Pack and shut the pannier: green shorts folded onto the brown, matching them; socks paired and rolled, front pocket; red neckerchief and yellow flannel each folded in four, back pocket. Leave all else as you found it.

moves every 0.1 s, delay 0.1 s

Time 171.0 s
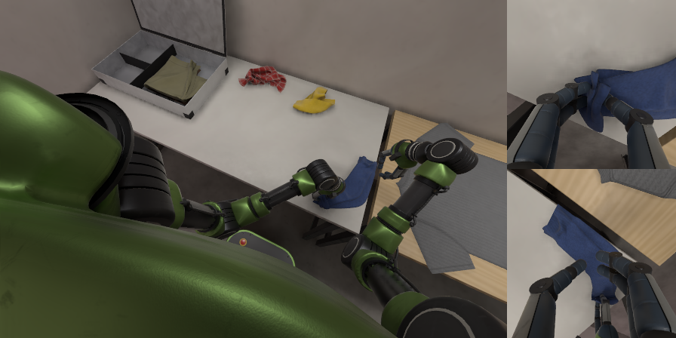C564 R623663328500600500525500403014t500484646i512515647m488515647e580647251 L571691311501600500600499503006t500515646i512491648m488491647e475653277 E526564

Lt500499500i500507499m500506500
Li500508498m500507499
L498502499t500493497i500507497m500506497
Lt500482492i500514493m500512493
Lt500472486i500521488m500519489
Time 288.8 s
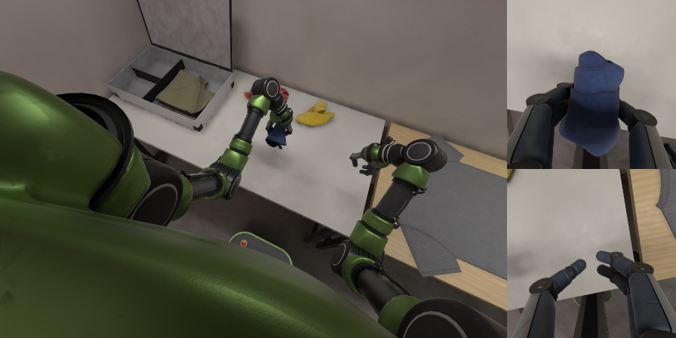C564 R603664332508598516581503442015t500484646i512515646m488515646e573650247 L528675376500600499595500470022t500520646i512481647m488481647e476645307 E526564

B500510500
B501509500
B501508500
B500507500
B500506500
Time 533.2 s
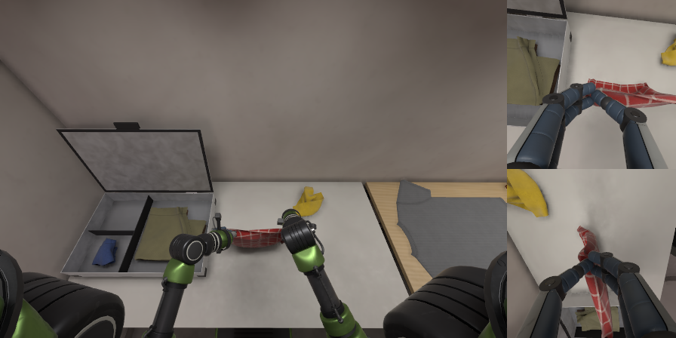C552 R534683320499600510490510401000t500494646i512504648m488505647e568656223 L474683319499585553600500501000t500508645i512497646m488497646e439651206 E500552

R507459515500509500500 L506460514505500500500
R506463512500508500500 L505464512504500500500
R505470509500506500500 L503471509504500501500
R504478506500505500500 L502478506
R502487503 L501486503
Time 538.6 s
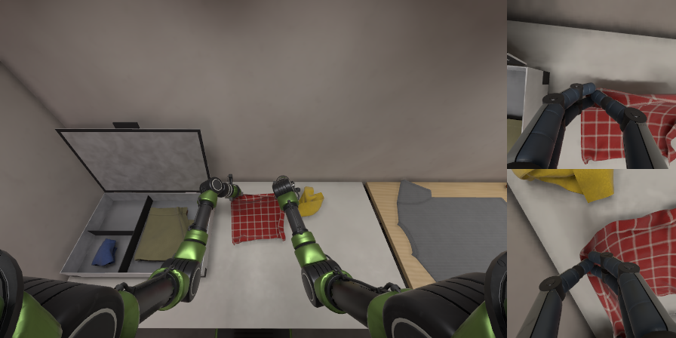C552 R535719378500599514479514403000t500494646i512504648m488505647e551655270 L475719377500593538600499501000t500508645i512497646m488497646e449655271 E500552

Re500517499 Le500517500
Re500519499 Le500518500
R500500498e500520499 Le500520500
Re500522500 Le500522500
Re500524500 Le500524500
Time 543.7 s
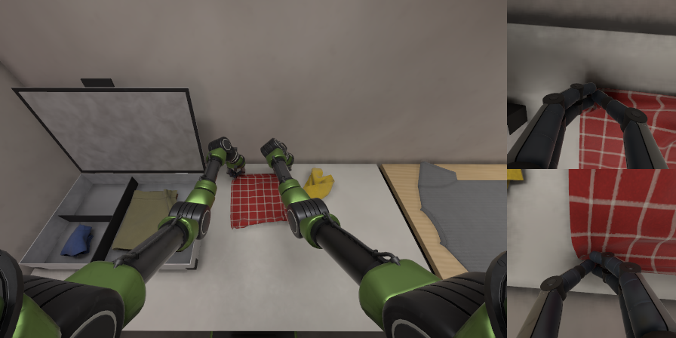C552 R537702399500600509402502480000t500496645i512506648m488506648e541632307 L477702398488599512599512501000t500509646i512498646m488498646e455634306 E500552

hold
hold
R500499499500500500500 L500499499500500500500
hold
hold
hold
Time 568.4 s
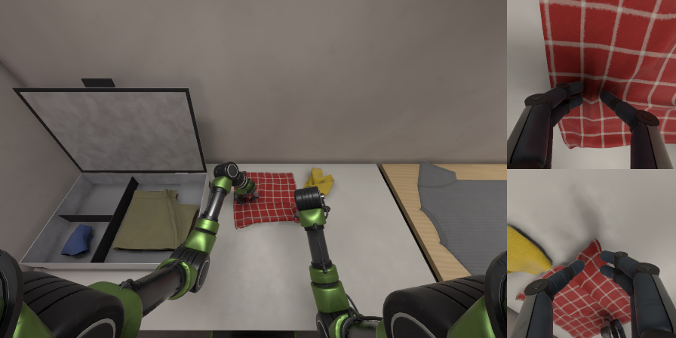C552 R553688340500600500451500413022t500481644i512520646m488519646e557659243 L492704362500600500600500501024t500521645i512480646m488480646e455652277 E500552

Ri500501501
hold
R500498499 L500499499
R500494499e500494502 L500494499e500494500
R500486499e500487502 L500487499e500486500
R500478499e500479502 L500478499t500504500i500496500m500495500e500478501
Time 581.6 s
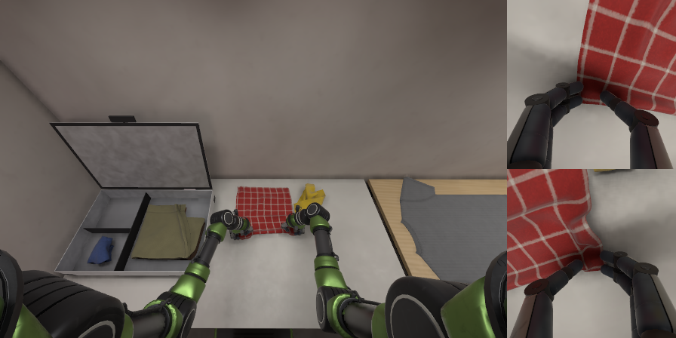C552 R550741339500600500599500484023t500480645i512520647m488519647e558658255 L486741333500600500597500526022t500520645i512481646m488481646e448659250 E500552

R498501499t500505500i500495500m500495500 L501501498t500496500i500504500m500505500
Rt500505500i500495500m500495500 L501501498t500496500i500504500m500505500
R498501499t500505500i500495500m500495500 L501501498t500495500i500505500m500505500
Rt500505500i500495500m500495500 L501502498m500505500
R499501499t500501500i500495500m500495500 L501502498t500495500i500505500m500505500
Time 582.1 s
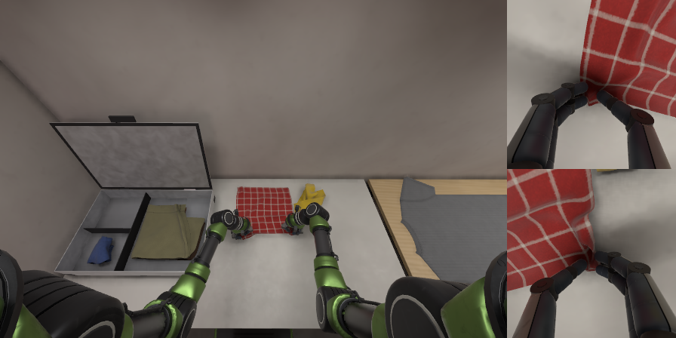C552 R549741339500600500599500484009t500486646i512512647m488512647e558658255 L487741333500600500597500526010t500515646i512488646m488489647e448659250 E500552

R499501499i500495500m500494500 L501502498t500499500i500505500m500505500
R499501499i500495500m500494500 L501502498i500505500m500505500
R498500499i500495500m500494500 L501502498i500505500m500505500
Ri500495500m500494500 L501501498i500505500m500505500
R498501499i500494500m500494500 L501501498i500505500m500505500
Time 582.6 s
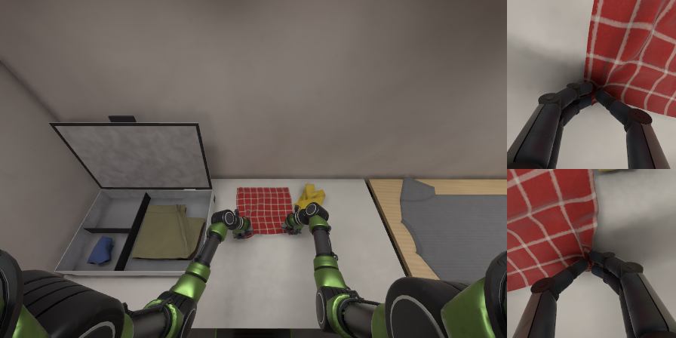C552 R549741339500600500599500484003t500486646i512505647m488505647e558658255 L487741333500600500597500526003t500514645i512494647m488495647e448659250 E500552

Rt500504499i500497499m500497499 L501502498i500505500m500505500
Rt500510497i500494497m500494497 Lt500496499i500502499m500502499
Rt500514494i500491495m500491495 Lt500491497i500505497m500505497
Rt500514494i500490495m500491495 L500501498t500486494i500508495m500508495
Li500508496m500508496
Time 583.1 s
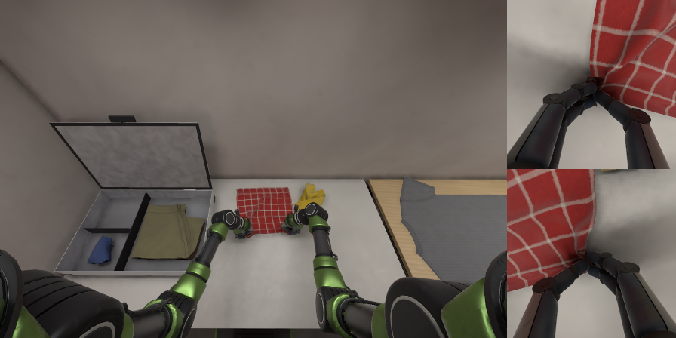C552 R549741339500600500599500484000t500488645i512502646m488501646e558658255 L488741333500600500597500526000t500509644i512499645m488500645e449658250 E500552

L500501498
L500501499
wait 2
L500501499
hold
R500498497501500500500 L500498498501501500500
R500494494501499500500 L499493497502503500500
R499489490502497500500 L499487495503505500500
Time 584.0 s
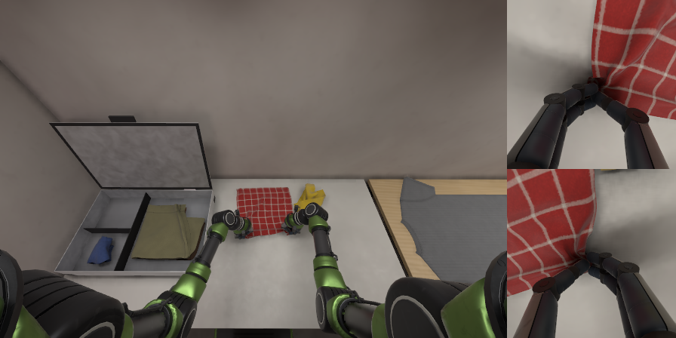C552 R549741339500600500599500484000t500489645i512502646m488501646e558658253 L488741333500600500597500525000t500508643i512501645m488501645e448659249 E500552

R499485486503496500500 L498483492503507500500
R498484482504495500500 L498482489504507500500
R498486478504495500500 L497485485504507500500
R497488474504495499500 L497488481504506500500
R497491471504495499500 L497491477503506500500
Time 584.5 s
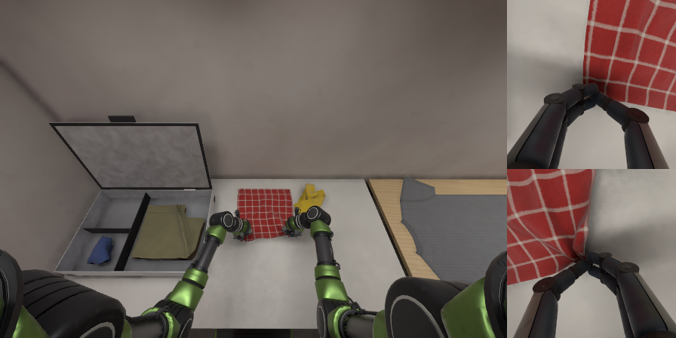C552 R548735333500600505599501490000t500489645i512501646m488501646e557659243 L487735329500600505599499516000t500508643i512501645m488501645e446659242 E500552

R496492469504495499500 L497492475503506500500m500505497
R496493469503496500500 L497493473503506500500
R497494469503496500500 L497494472504506500500t500496499i500502499m500502499
R497495469503497500500 L497495472504505501500t500502501i500498501m500498501
R498495469503497500500 L497495472504504501500m500498501
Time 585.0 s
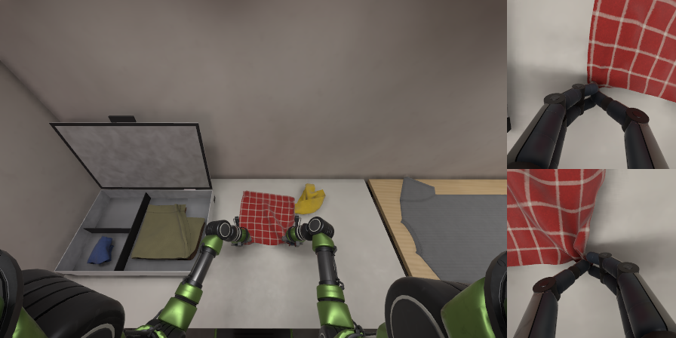C552 R547732321500600510600500496000t500489645i512501646m488501646e556658229 L486732319500599510600499508000t500508644i512500645m488500645e443658231 E500552

R498495469503498500500 L497495472503503501500
R498495469503498500500 L498495471503503500500
R498495469504499500500 L498496471503503500500
R498496471503499500500 L499496472503503500500
R498497473503499499500 L499497474503502500500
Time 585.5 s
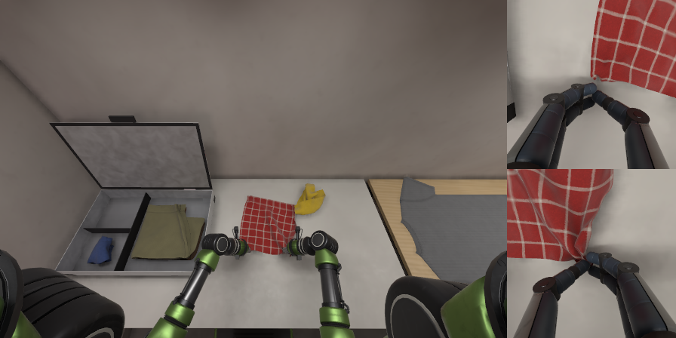C552 R546730310500599514600501499000t500489645i512501646m488501646e554655219 L485730309500599514600500503000t500509644i512499645m488499646e439656222 E500552

R499498478502498499500 L499498478
R499498484 L499498483502501500500
R500499490501499500500 L499499489
hold
hold
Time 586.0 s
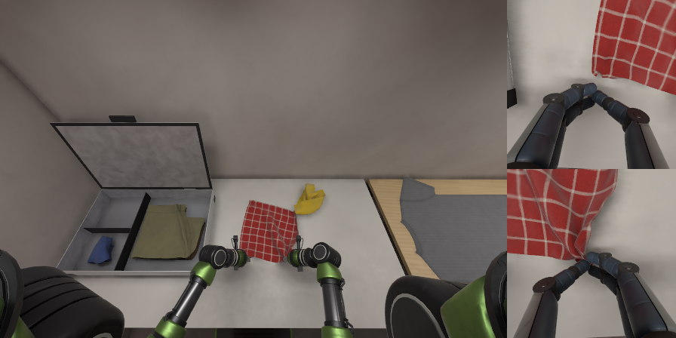C552 R546729301500598517600500501000t500489645i512501646m488501646e552652210 L485729301500598518600500501000t500509644i512499645m488499646e434653214 E500552

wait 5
R500500500
hold
hold
L502500502499500500500i500499500m500499500
L503500505497500500500t500504501i500493501m500493501
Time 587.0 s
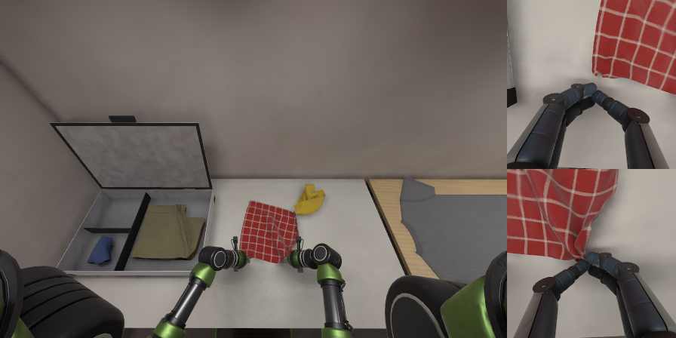C552 R546730301500598517600500501000t500489645i512501646m488501646e552652209 L485730301500598517600500501000t500509644i512499645m488499646e434653214 E500552

L505500509496501500500t500510501i500484501m500484501
L506500512494501500500t500513501i500481501m500481501
L508501514494501500500
L508502515493501500500
L508504515493501500500
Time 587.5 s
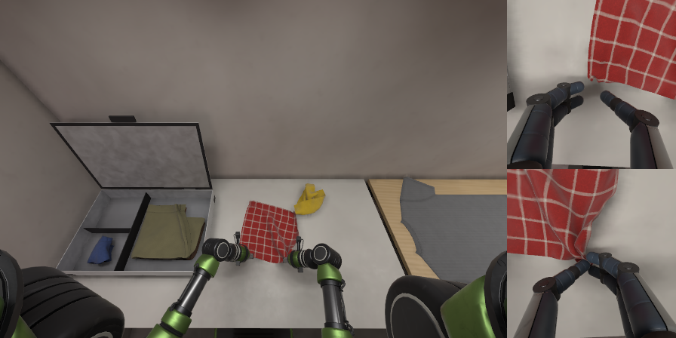C552 R546730301500598517600500501000t500489645i512501646m488501646e552652209 L487730305500599510600500500026t500522645i512479647m488479647e438656222 E500552

L507506515493501500500
L506509513494501500500
L505511510495501500500
L503511508496501500500
R500500499 L502509505497501500500
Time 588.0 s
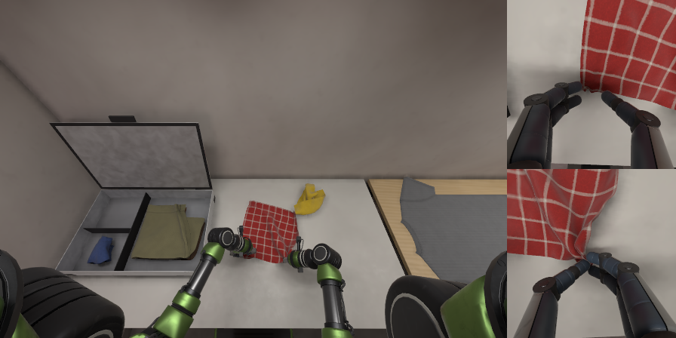C552 R546730301500598517600500501000t500489645i512501646m488501646e552652209 L490733310500600502600500499028t500523645i512478647m488478647e441658230 E500552

hold
L501502501
hold
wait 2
L500502499
L500504499
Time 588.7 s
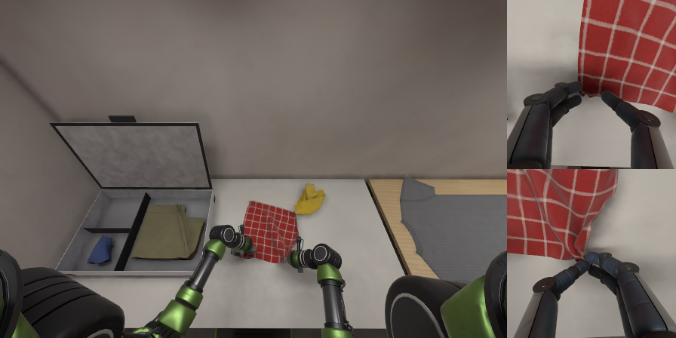C552 R546730301500598517600500501000t500489645i512501646m488501646e552652209 L490735311500600500600500498028t500523645i512478647m488478647e443658233 E500552

L500507499
L500509500
L500510500500500501500
L499510500
L499508500
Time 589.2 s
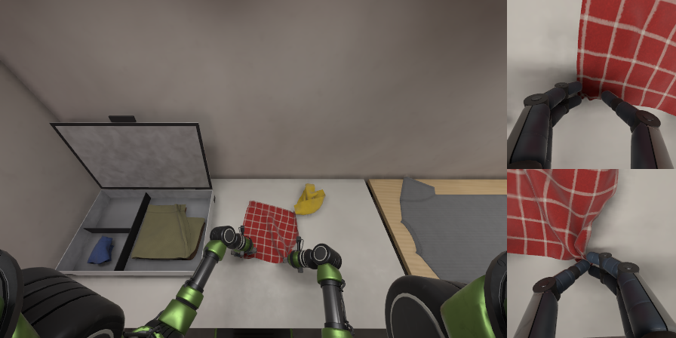C552 R546730301500598517600500501000t500489645i512501646m488501646e552652209 L490738311500600500600500498028t500523645i512478647m488478647e443658234 E500552

L500506500
L500503500
hold
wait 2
L500501499
hold
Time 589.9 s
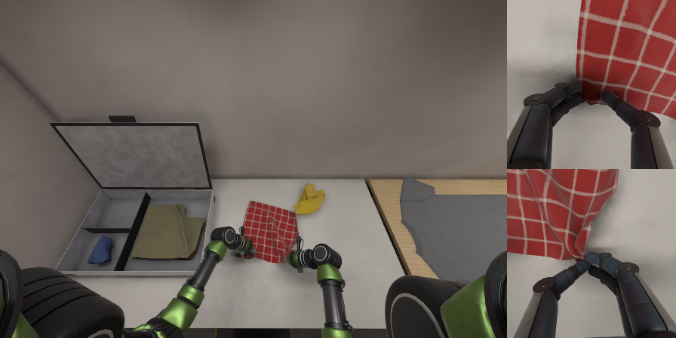C552 R546730301500598517600500501000t500489645i512501646m488501646e552652209 L490740311500600500600500498028t500523645i512478647m488478647e443658235 E500552

L500502499
L500502500
L500503500
L500503499
Lm500499500
hold
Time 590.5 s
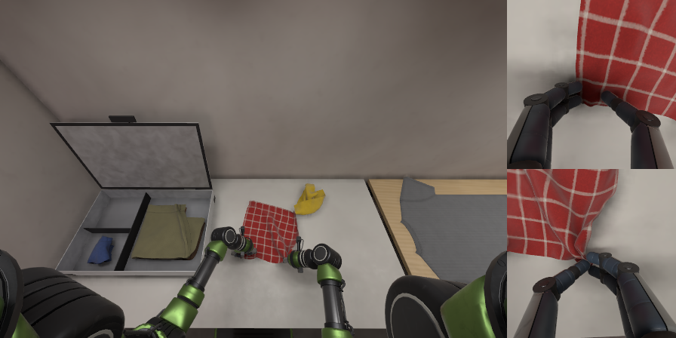C552 R546730301500598517600500501000t500489645i512501646m488501646e552652209 L490741312500600500600500498027t500523645i512478646m488478646e444658235 E500552

L499503499
Lt500501501
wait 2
Lt500496500i500505500m500504500
hold
L499502499t500495500m500504500
Lt500496500i500504500m500504500
Lt500496500i500504500m500504500
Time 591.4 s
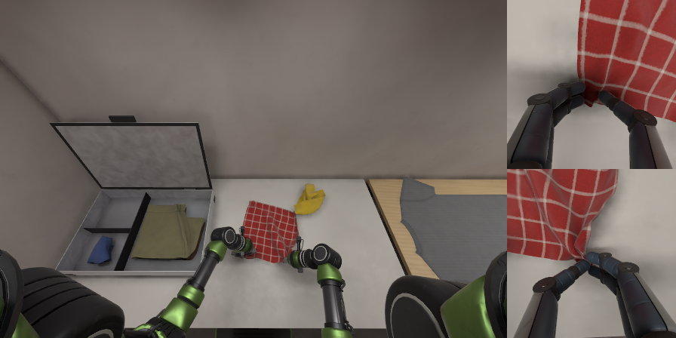C552 R546730301500598517600500501000t500489645i512501646m488501646e552652209 L490741312500600500600500498018t500518645i512483646m488482646e444658235 E500552

Lt500496500i500504500m500504500
Lt500496500i500504500m500504500
Lt500496500i500504500m500504500
Lt500496500i500504500m500504500
Li500504500m500504500
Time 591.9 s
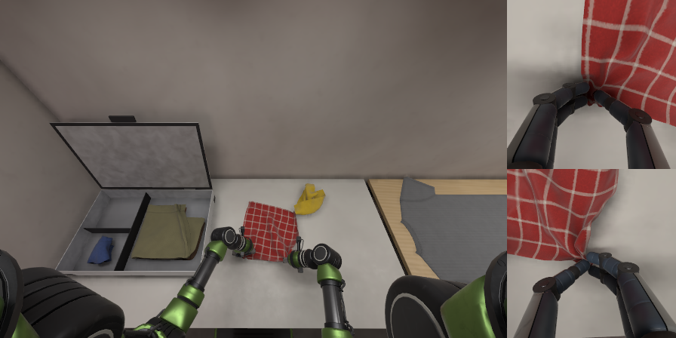C552 R546730301500598517600500501000t500489645i512501646m488501646e552652209 L490741311500600500600500498007t500512645i512489646m488488646e444658235 E500552

Lt500496501i500504501m500504501
Li500504500m500504500
Lt500496500i500505500m500505500
Lt500495500i500505500m500505500
Lt500499500i500505500m500505500
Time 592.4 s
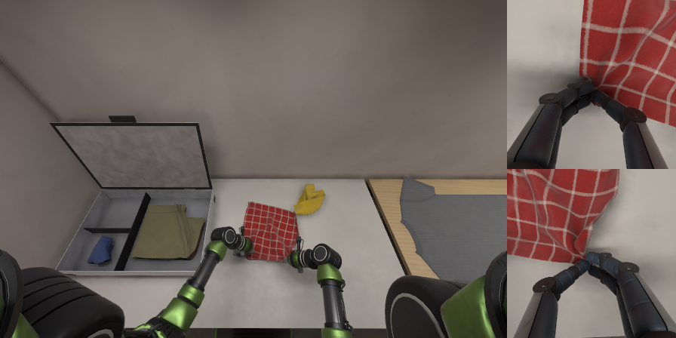C552 R546730301500598517600500501000t500489645i512501646m488501646e552652209 L490741312500600500600500498000t500508646i512494647m488493647e443658235 E500552

Li500506500m500506500
Lt500495498i500504498m500503498
Lt500489495i500508496m500507496
L500502499t500483492i500512494m500510494
Lt500482492i500513494m500511495
Lt500483492
hold
L499502499
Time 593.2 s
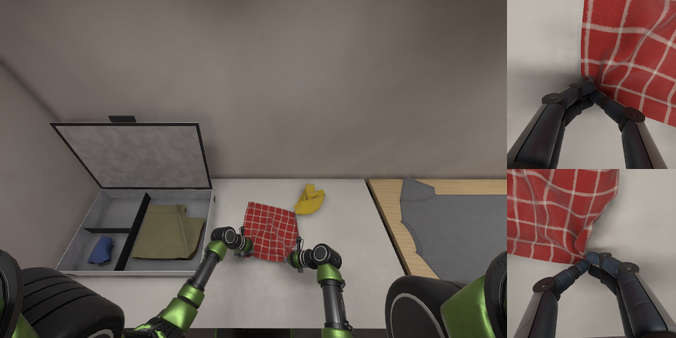C552 R546730301500598517600500501000t500489645i512501646m488501646e552652209 L490741312500600500600500498000t500506646i512496647m488498646e443658235 E500552

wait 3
L499498499
L499496498
L498492498
L498488497
L497486495501500500500
L496486493503500500500
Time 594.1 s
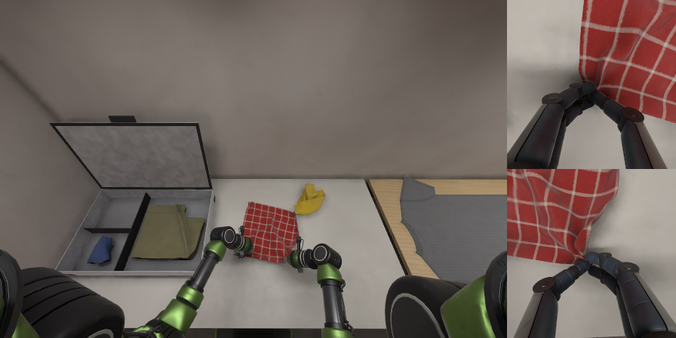C552 R546730301500598517600500501000t500489645i512501646m488501646e552652209 L490738311500600500600500498000t500505645i512495647m488499646e443658233 E500552

L495487491504499500500
L495489490505499499500
L495492490504499500500
L496495492503499500500
L497497495
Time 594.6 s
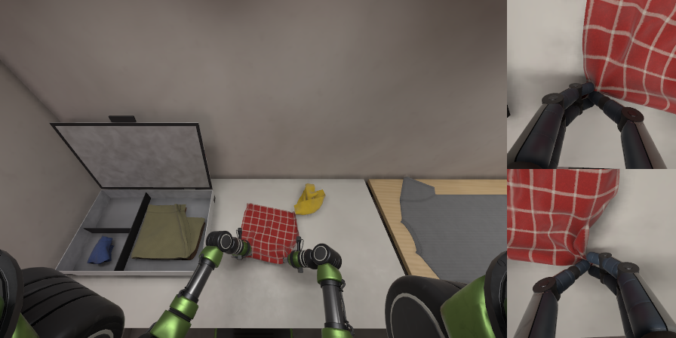C552 R546730301500598517600500501000t500489645i512501646m488501646e552652209 L488734308500600505600500499000t500504645i512495647m488499646e441657227 E500552

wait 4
L500500499
hold
hold
R500500499 L499499496501500500500
R500500498 L498498492502500500500
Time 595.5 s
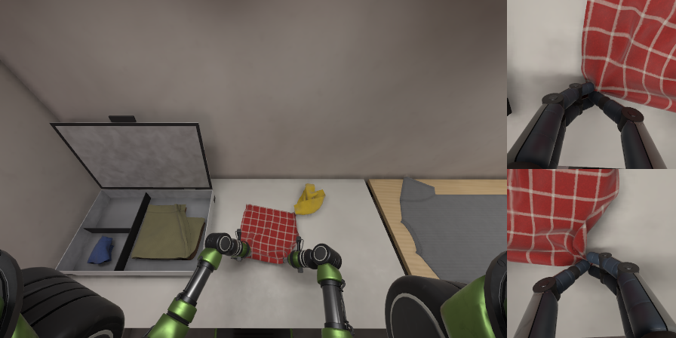C552 R546730301500598517600500501000t500489645i512501646m488501646e552652209 L487733307500600506600500499000t500504645i512496647m488499646e440657225 E500552

R501501496 L497496486503499500500
R501501493 L496494481504499499500
R501501490 L496494476505499499500
R500500487 L497495473506499499500
R500500484501500500500 L498496471506499500500
